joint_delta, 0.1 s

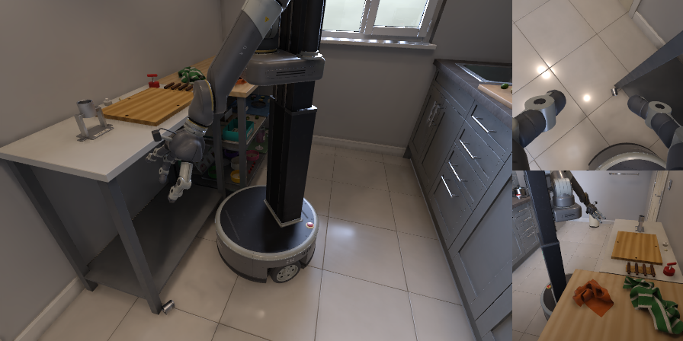R joints -86 59 -40 120 147 13 -5, 485 345 858, 53 6 -85, 17 -99 3, 70, tips 0 -48 176, 30 124 158, 0 45 178, -30 125 156. Torso joints 857. Base. Camera 478 989 1315, -32 -76 -56, -93 37 1

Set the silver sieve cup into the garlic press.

R500492500503498496499501t500500500i500502499m500500500r500500499 T486 B500500500
